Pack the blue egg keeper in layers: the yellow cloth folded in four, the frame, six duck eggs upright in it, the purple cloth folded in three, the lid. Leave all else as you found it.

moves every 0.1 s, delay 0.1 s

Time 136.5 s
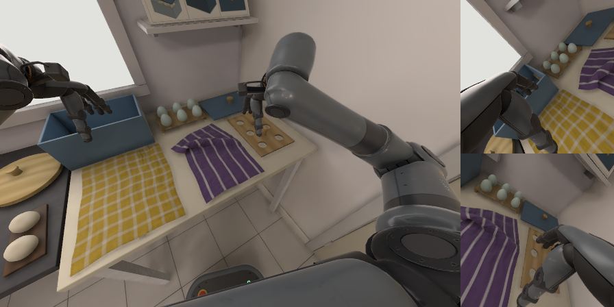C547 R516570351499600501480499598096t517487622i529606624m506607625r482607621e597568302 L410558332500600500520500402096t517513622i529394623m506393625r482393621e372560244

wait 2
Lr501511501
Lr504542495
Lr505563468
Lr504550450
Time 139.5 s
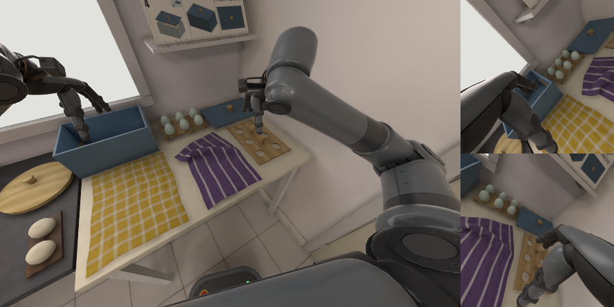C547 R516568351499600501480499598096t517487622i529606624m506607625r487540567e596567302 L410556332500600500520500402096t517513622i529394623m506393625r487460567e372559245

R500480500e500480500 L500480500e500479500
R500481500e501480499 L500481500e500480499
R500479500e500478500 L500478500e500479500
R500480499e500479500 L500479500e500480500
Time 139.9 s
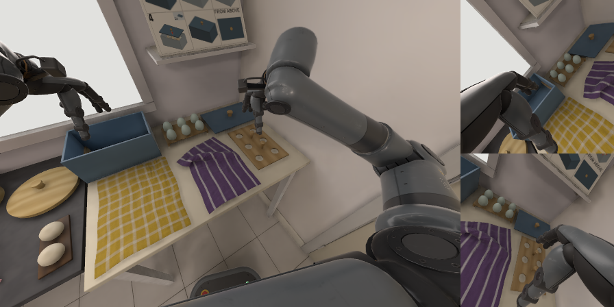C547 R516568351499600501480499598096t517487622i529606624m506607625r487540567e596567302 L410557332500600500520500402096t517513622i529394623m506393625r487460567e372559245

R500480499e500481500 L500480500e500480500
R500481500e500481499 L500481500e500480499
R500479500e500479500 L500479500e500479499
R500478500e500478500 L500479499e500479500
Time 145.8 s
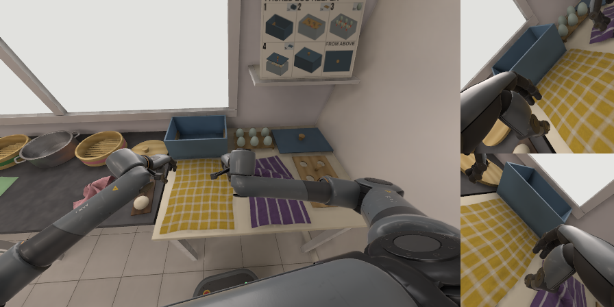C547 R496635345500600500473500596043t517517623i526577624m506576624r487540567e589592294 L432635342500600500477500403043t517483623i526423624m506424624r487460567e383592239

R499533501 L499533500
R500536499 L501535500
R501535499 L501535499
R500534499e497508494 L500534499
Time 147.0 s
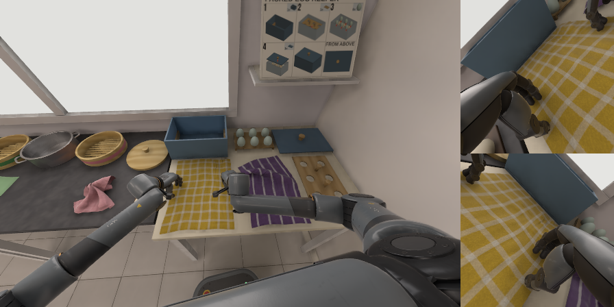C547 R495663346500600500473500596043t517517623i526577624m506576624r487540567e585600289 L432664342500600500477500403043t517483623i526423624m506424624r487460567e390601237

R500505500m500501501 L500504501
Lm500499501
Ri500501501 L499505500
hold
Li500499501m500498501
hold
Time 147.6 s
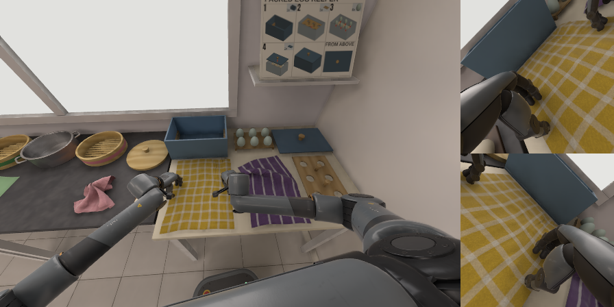C547 R495663346500600501473499596043t517517623i526576625m506576625r487540567e584601289 L431664343500600501477500403043t517484623i526424625m506424624r487460567e390601238

Rt500502500i500497500m500498500 Lt500497500i500502500m500502500
Rt500505500i499494500m500495500 L500505500t500495500i499506500m500505500
hold
Ri499494500m500495500 L500505500t500495500i499505500m500505500
R500506499t500504500i499493500m500495500 Lt500496500i499506500m500505500
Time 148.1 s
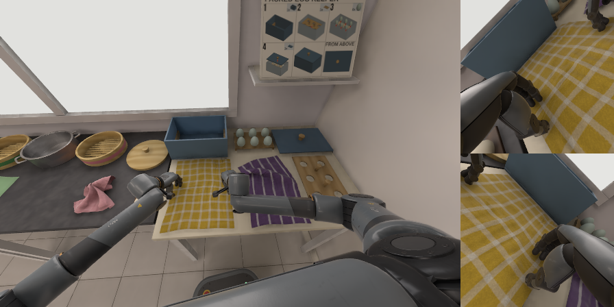C547 R495663346500600501473499596035t516520623i526572625m506571625r487540567e585601289 L432663343500600501477501403036t516481623i526428625m506429624r487460567e390601238

Rt500504500m500495500 Lt500496500i499506500m500505500
R500506499t501504500i499493499m500495500 L500506500t501495500i499506500m500505500
Rt501504500i499492499m500495500 Lt501495500i499507499m500505500
R500506500t501505500m500495500 L500506499t501495500i499507499m500505500
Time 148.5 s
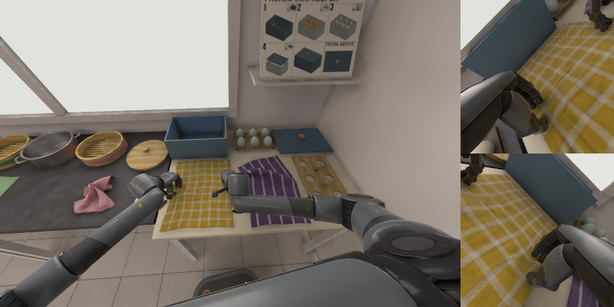C547 R495663346500600501473499596026t516523623i525565625m506565625r487540567e584601289 L432663343500600501477501403026t516478624i525435625m506435624r487460567e390602238

Ri500495500m500495500 Lt501495500i499506500m500505500
R500506500t501505500i500495500m500495500 L500506500t501494500i500505500m500505500
Rt501506500i500495500m500495500 Lt501494500i500505500m500505500
R500506500t501506500i500495500m500495500 L500506500t501494500i499506500m500505500
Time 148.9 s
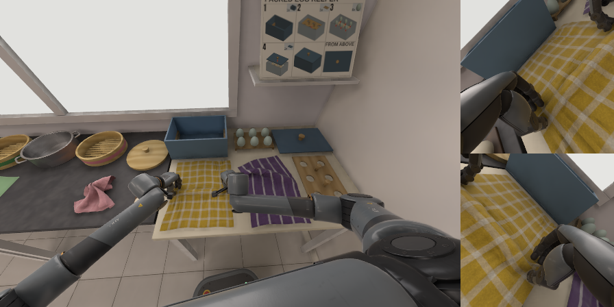C547 R494663346500600500473500596016t516526624i525559625m506559625r487540567e584601289 L432663343500600500477500403016t516474624i525441625m506441625r487460567e391602238

Rt501507500i499495500m500495500 Lt501494500i499505500m500505500
R500506501t501507500i499494500m500495500 L500506500t501493500i499506500m500505500
Rt501507500i499494500m500495500 Lt501493500i499506500m500505500
Rt501508499i499494499m500495500 Lt501492500i499507499m500506500
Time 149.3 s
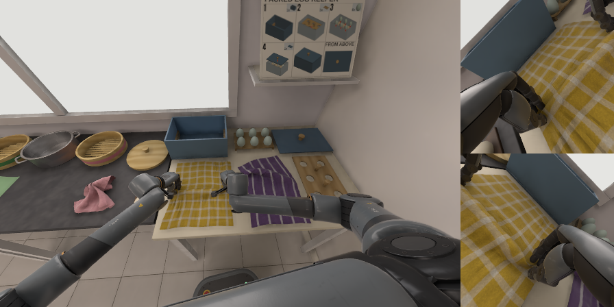C547 R494663346500600500473500596007t516530624i524554625m506554625r487540567e584601289 L433663343500600501477500403007t516470624i524447626m506445625r487460567e391602238

Rt501503499i499494498m500494499 Lt501497499m500506499
Rt501507499i500496499m500498499 Lt501493499i500503499m500502499
Rt502511497i500496499m500497498r500500498 Lt501488497i500505498m500503498r500500499
Rt502516496i499494498m500495497r500500497 Lt502483495i499507497m500505497r500500497
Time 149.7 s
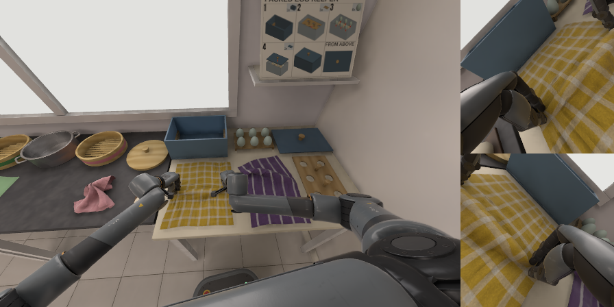C547 R494663346500600500473500596001t516533624i524549625m506551625r487540566e583601289 L433663343500600501477501403002t516468625i524450625m506449625r487460566e391602238

Rt502517495i499493497m500493496 Lt502481494i499509497m500506497
Rr500500497 Lr500500497
Rr500500497 Lr500500497
Rr500500497 Lr500500497
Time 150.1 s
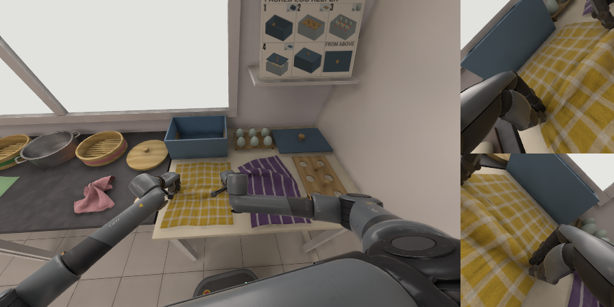C547 R494663346500600500473500596000t516534624i524550625m506551625r487540562e583601289 L433663343500600501477501403000t516467624i524451624m506449624r487460562e391602238

Rr500500497 Lr500500497
R501500503 L498500501r500500497
R500489505r500501497 L497490503
R498478509 L496480507m500506497r500499498
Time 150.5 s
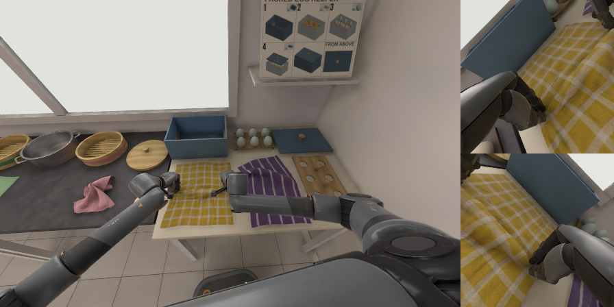C547 R494662346500600499473501596000t516535624i524550625m506551625r487541559e584600289 L433662343500600500477500403000t516466624i524451625m506450624r487460559e390601238

R497472511m500493497e501488512 L496472510
R496469514r500501499 L496469513500499500500r500499499
R495465519500499500500 L495465518r500499499
R494465524r500501499 L494465522r500499499
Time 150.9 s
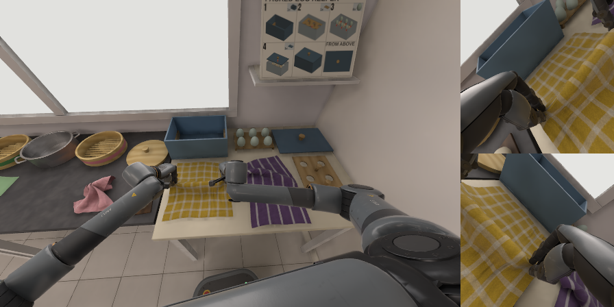C547 R492650351500600500473500596000t516534624i524550625m506550625r487542557e584597293 L431651347500600500478500402000t516466624i524451625m506450624r487458558e388598241

R493465526 L493465524r500499499
R492466526500499499500 L492465525
R493466526e490483519 L493466525500499500500
R493466527e489483519 L493467526
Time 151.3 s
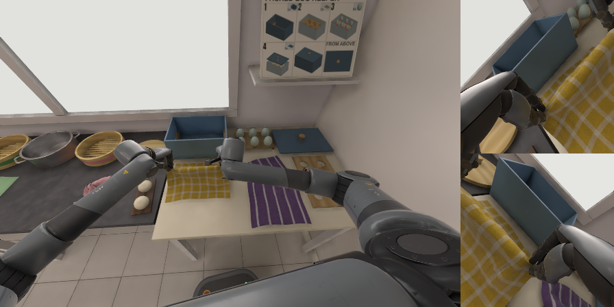C547 R489633363501600500471501596000t516534624i524550625m506550625r486542556e579589303 L428634359500600500479500402000t516466624i524451625m506450624r486457556e387591252

R492467529500499500500e487484518 L492467527500499500500
R491469530e485484517 L492468528
R492470530 L492469528500499500500
R493473526 L492473525
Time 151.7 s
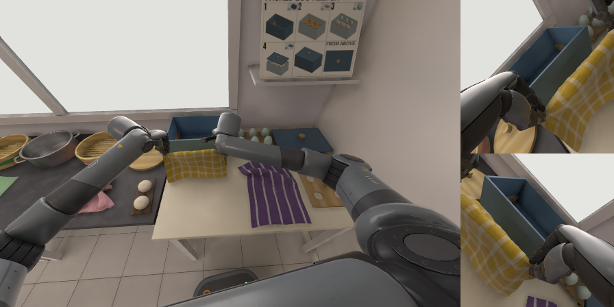C547 R486619376500600499470501596000t516534624i524550625m506550625r486542556e573582310 L424620371500600500480500402000t516466624i524451625m506450624r486457556e389585263

R494479521501499500500 L494479520
R497487513 L497487513
R499494505 L499494505
hold
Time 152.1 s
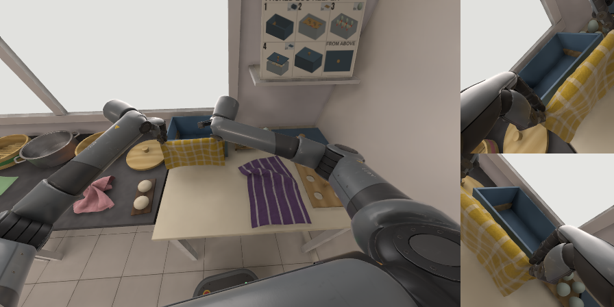C547 R484613382500600500470500595000t516534624i524550625m506550625r486542556e569579313 L423613377500600500480500402000t516466624i524451625m506450624r486457556e391581268

hold
hold
hold
hold
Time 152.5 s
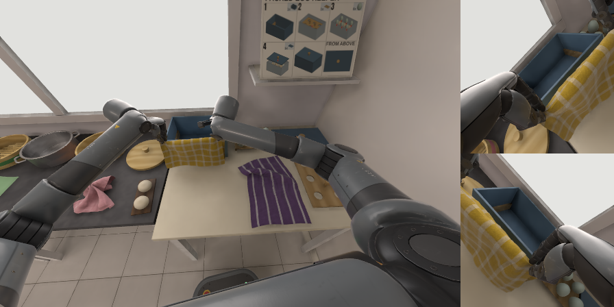C547 R484613382500600500470500595000t516534624i524550625m506550625r486542556e569579313 L423613377500600500480500402000t516466624i524451625m506450624r486457556e391581268

L500500500
R501500500
hold
hold
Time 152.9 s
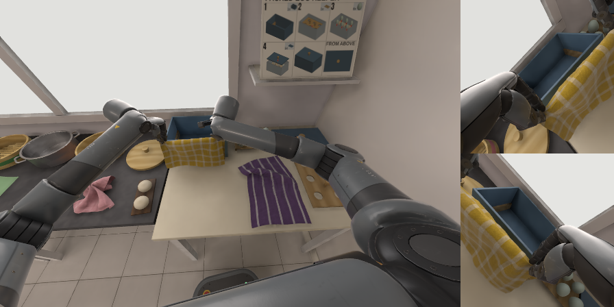C547 R484613382500600500470500595000t516534624i524550625m506550625r486542556e569579313 L423613377500600500480500402000t516466624i524451625m506450624r486457556e391581268

hold
hold
hold
hold
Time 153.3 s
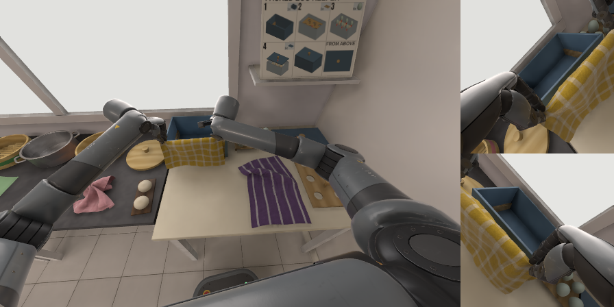C547 R484613382500600500470500595000t516534624i524550625m506550625r486542556e569579313 L423613377500600500480500402000t516466624i524451625m506450624r486457556e391581268

hold
hold
hold
hold
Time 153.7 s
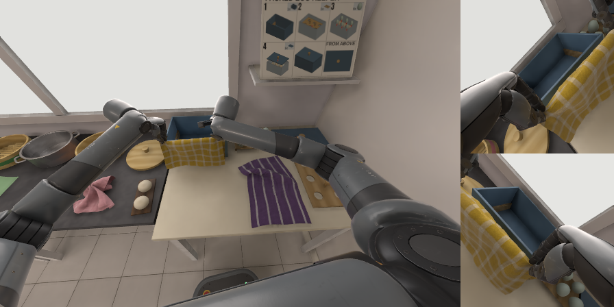C547 R484613382500600500470500595000t516534624i524550625m506550625r486542556e569579313 L423613377500600500480500402000t516466624i524451625m506450624r486457556e391581268

R500505490 L500505490
R501511480 L501510480e490505482
R502514474 L501513474e488505478
R502514472 L501515472
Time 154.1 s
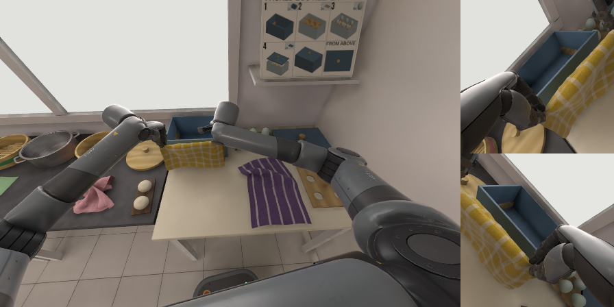C547 R484617375500600500470500595000t516534624i524550625m506550625r486542556e572582310 L423617370500600500480500402000t516466624i524451625m506450624r486457556e388583262

R502518471 L502518471
R502521471499500500500 L502521471
R502523470 L502523470
R502524469e511512487 L501525469
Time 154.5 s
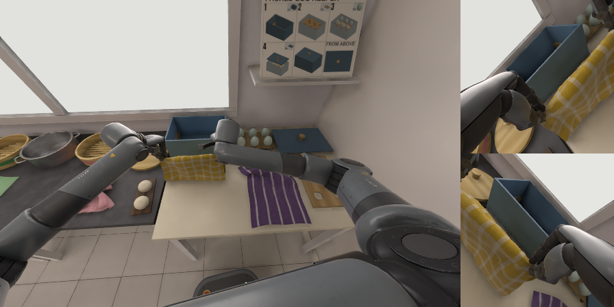C547 R485626363500600500470500595000t516534624i524550625m506550625r486542556e576588305 L424626357500600500480500402000t516466624i524451625m506450624r486457556e384587250

R502525468e510511487 L502525468
R502525469e509512486 L502525469
R502525469e508513485 L502526469
R502526469e507513485 L502526469
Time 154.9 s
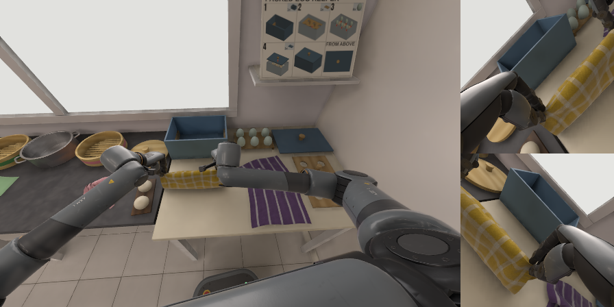C547 R486636351500600500470500595000t516534624i524550625m506550625r486542556e579591301 L424636346500600500480500402000t516466624i524451625m506450624r486457556e382590241

R502526469e507513484 L502526469
R502525468500500501500e506513484 L502526469
R502525468e506512484 L501526469
R502525469 L502525469
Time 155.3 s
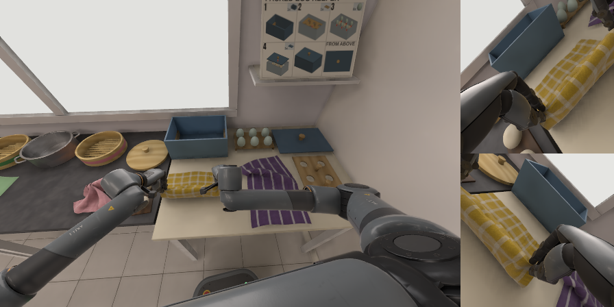C547 R487648336500600500470500595000t516534624i524550625m506550625r486542556e583598292 L425648331500600500480500402000t516466624i524451625m506450624r486457556e382592226

R502523470 L502523470
R502520471 L502521471
R502517472 L501517472
R502514474 L501514474
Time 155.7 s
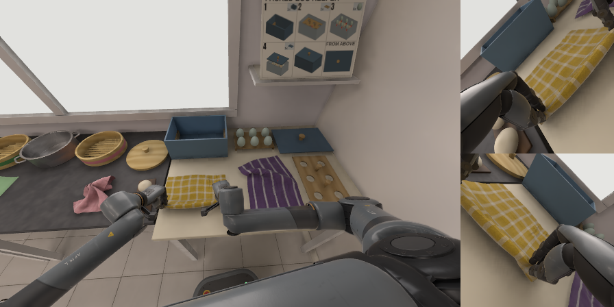C547 R487656325500600500470500595000t516534624i524550625m506550625r486542556e584602287 L426656320500600500480500402000t516466624i524451625m506450624r486457556e383593217

R501512476 L501512476
R501510480e501504493 L501510480
R501506488 L501506488
hold
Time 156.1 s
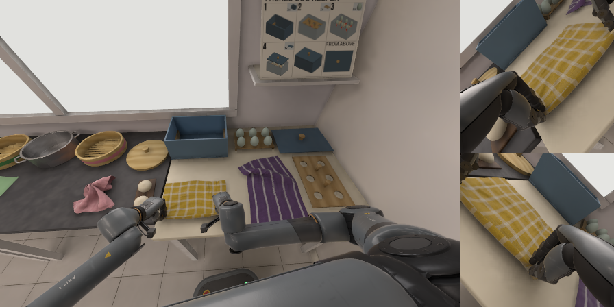C547 R488661315500600500470500595000t516534624i524550625m506550625r486542556e585605282 L426661310500600500480500402000t516466624i524451625m506450624r486457556e384592207

hold
hold
hold
R500500500
Rt502512496i500495498m500497497r500500501 L500500500500499500500t502487496i500504499m500501499r500500501
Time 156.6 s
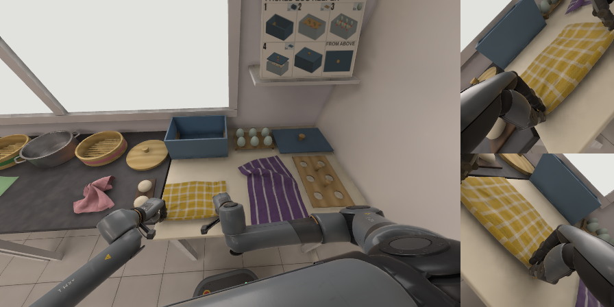C547 R488661315500600500470500595000t516534624i524550625m506551625r486542556e585605282 L426661310500600500480500402000t516466624i524451625m506450624r486457556e384592207

Rt501497500i501511502m500512501r500499504 L500499500t501502500i501486503m500486502r500501504
R500499500t501480500i503527501m500524501r500499505 Lt501520500i503472502m500472502r500502508
R500498500t501473500i503530500m500527500r500497507 L500499500t500528500i503467500m500470500r500500507
Ri502520499m500518499r500499507 L500498500i502476497r500501505
